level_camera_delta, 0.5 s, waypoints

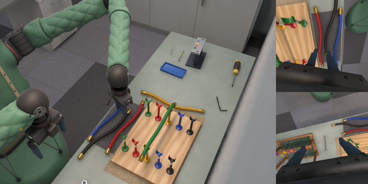R -312 811 493, 0 100 0, 49 0 87, 110. L -89 955 744, 0 100 0, -66 0 75, 30. Camera 1097, -1 75 66, 100 2 0

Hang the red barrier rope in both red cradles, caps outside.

R500500498500500500500 L474554446500468501500
